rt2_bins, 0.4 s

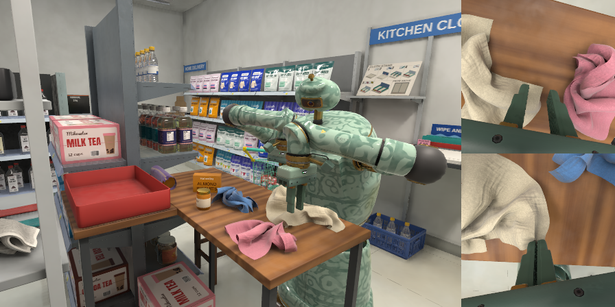R 431 67 87, 0 -1 -100, 29 -96 1, 1. L 534 215 73, 0 0 -100, 100 1 0, 27. Base. Camera 1109 714 374, -56 -80 -20, -82 57 2

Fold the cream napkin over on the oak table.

0 135 119 144 128 128 179 255 126 126 119 128 128 128 193 128 128 128
